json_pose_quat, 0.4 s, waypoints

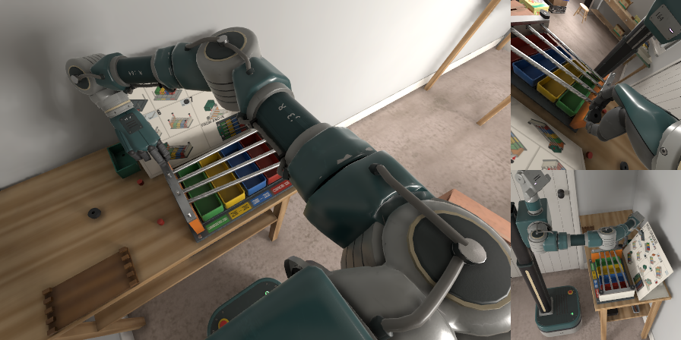R 538 -5 131, 0 0 -100, -99 -14 0, 24, tips 16 26 124, 25 64 126, 7 66 125, -10 43 56, -22 42 51. Base. Head -32 59. Camera 112 -39 622, 44 -28 -86, -53 -85 0
{"arm": {"position": [0.538, -0.005, 0.131], "rotation": [0.001, 0.755, -0.655, 0.002], "gripper": 0.024, "thumb": [0.016, 0.026, 0.124], "index": [0.025, 0.064, 0.126], "middle": [0.007, 0.066, 0.125], "ring": [-0.010, 0.043, 0.056], "little": [-0.022, 0.042, 0.051]}, "base": [0.000, 0.000, 0.000], "head": [-0.559, 1.022]}

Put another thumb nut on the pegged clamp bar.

{"arm": {"position": [0.538, -0.002, 0.133], "rotation": [-0.001, 0.965, -0.263, 0.004], "gripper": 0.036, "thumb": [0.015, 0.021, 0.124], "index": [0.024, 0.073, 0.125], "middle": [0.007, 0.072, 0.125], "ring": [-0.010, 0.042, 0.059], "little": [-0.022, 0.041, 0.055]}}
